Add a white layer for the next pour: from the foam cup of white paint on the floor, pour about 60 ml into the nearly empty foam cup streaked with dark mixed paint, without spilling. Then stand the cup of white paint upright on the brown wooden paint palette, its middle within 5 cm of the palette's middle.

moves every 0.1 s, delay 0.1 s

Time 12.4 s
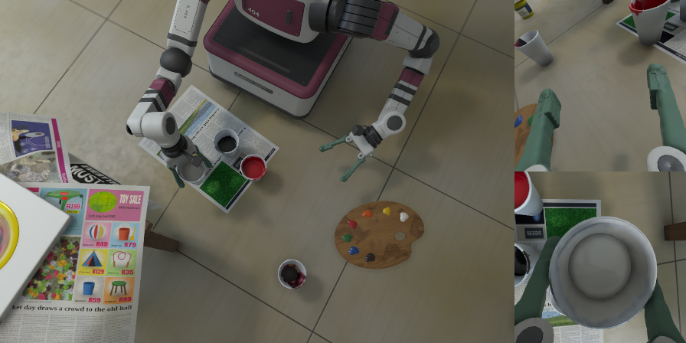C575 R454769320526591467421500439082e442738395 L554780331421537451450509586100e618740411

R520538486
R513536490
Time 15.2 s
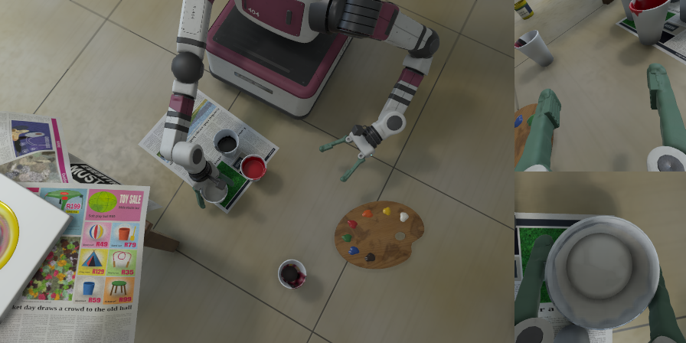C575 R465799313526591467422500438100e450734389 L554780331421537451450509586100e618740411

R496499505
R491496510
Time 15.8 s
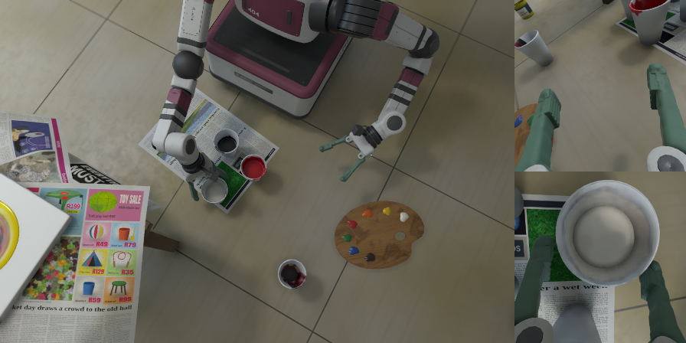C575 R459794319526591467422499438100e448744398 L554780331421537451450509586100e618740411

R493455510
R496454506
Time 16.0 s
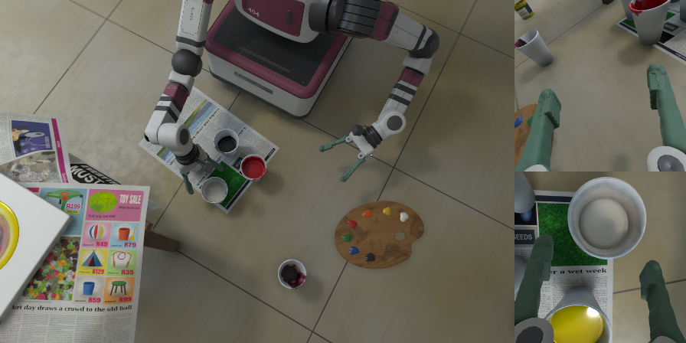C575 R457788322526591466422499438100e447746400 L554780331421537451450509586100e618740411

R498457503
R499465501
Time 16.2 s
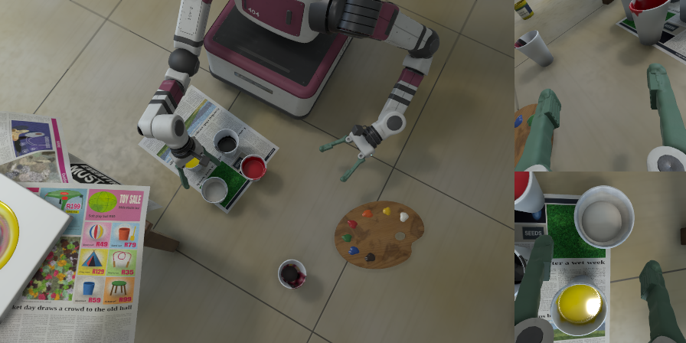C575 R456775324526591466422499438100e445745400 L554780331421537451450509586100e618740411

R500477500
R501488499
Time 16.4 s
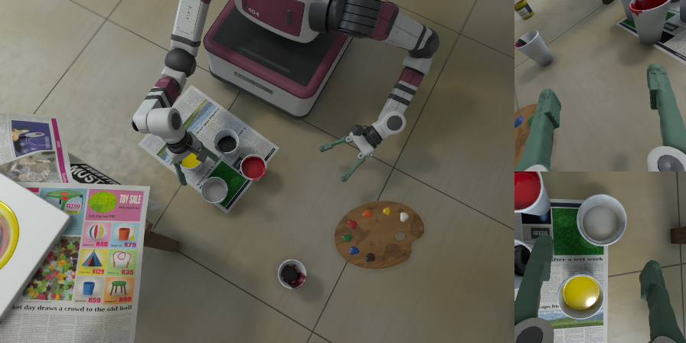C575 R455767325526591467422499438100e443742398 L554780331421537451450509586100e618740411

R500495499
hold
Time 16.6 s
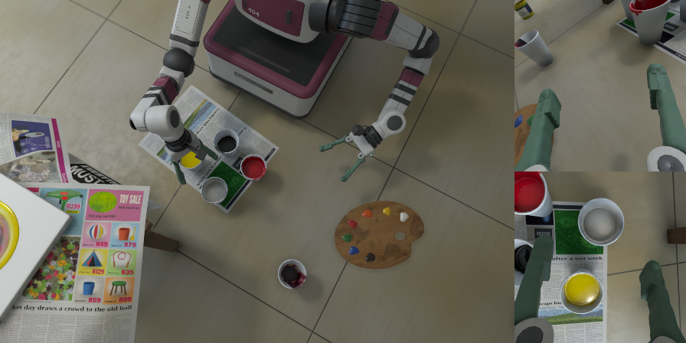C575 R456765325526591467422500438100e442741397 L554780331421537451450509586100e618740411

hold
hold
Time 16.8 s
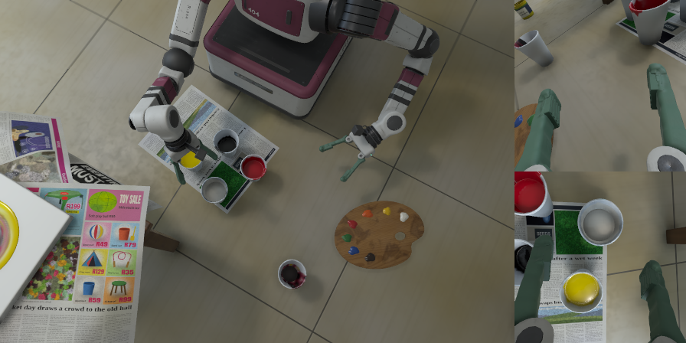C575 R455764324526591467422500438100e442740397 L554780331421537451450509586100e618740411

L494498498500501499500
L486496495500503499500
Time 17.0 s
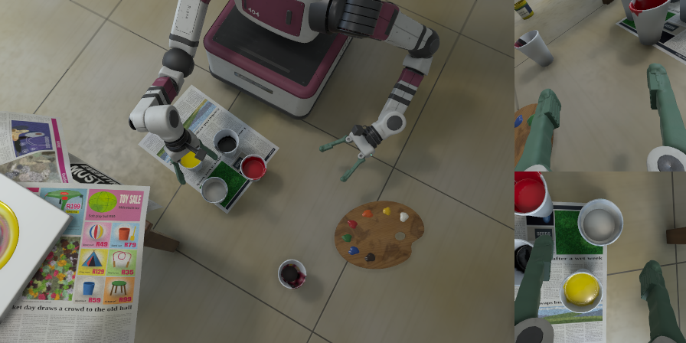C575 R455764324526591467422500438100e442740397 L554780331421537451451509586100e618740411

L475494492501505498500
L464491488502508497500
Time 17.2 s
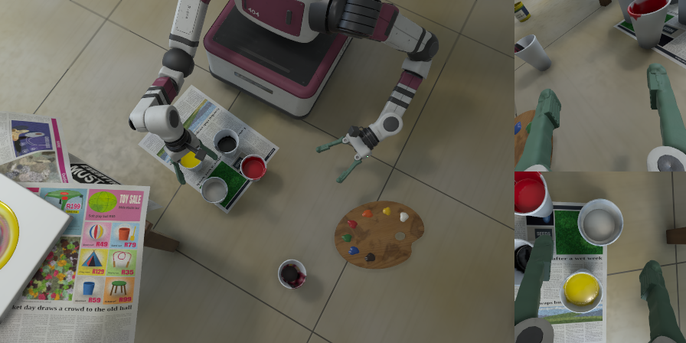C575 R455764324526591467422500438100e442740397 L550779330420538453453509588100e618741409

L457489486502510497500
L453490485502511497500
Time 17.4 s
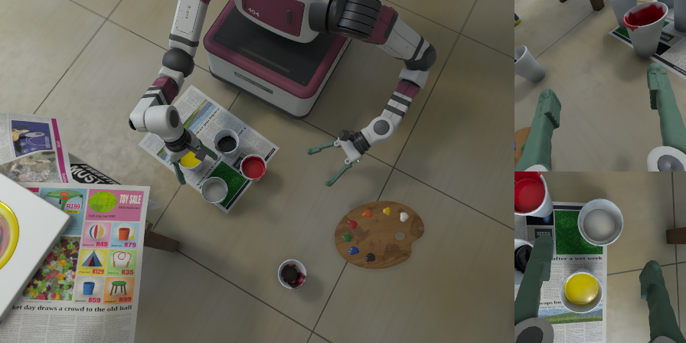C575 R455764324526591467422500438100e442740397 L541777327418541459459509591100e616743402

L451491484502511496500
L451492485503512495500
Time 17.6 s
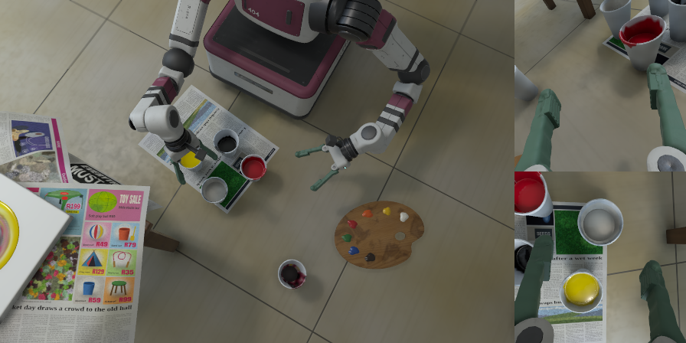C575 R455764324526591467422500438100e442740397 L533776325417542465465509593100e612747393

L451493486503513495500
L450495486503514495500
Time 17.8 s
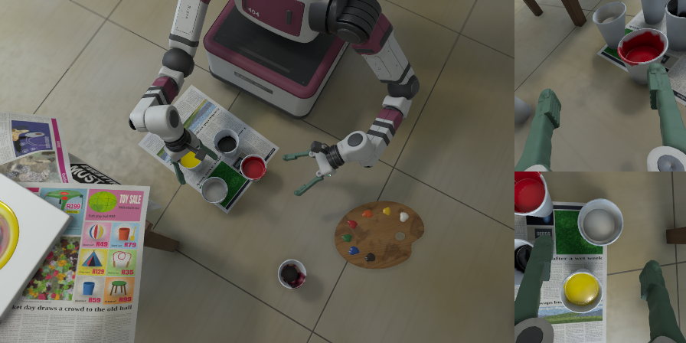C575 R455764324526591467422500438100e442740397 L519774321415547475476508597100e605752383

L450498486503514495500
L450500487503514495500
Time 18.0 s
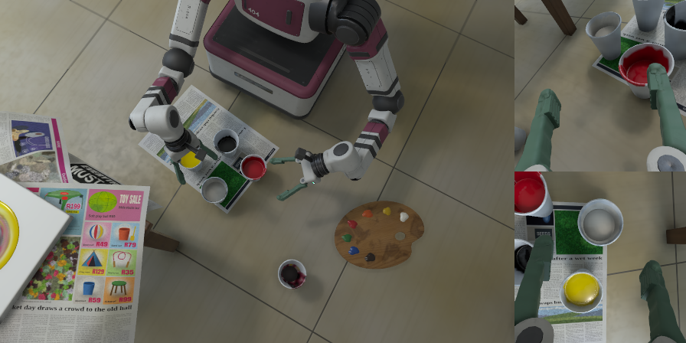C575 R455764324526591467422500438100e442740397 L508773317415550485487507599100e595756373

L450503488503515495500
L452505489502516494500
